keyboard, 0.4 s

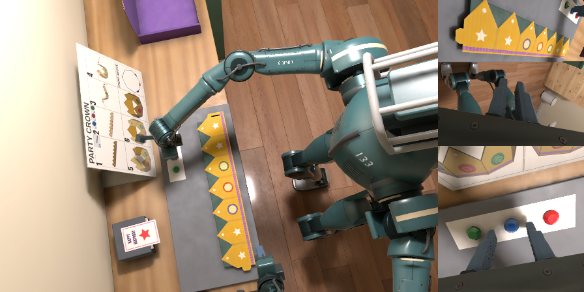R -227 1336 407, 0 100 1, -20 -1 98, 46. L 60 1224 55, -13 76 63, -15 -65 75, 14. Base. Camera 1379, -5 95 30, 100 5 0

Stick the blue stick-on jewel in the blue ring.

R> f7
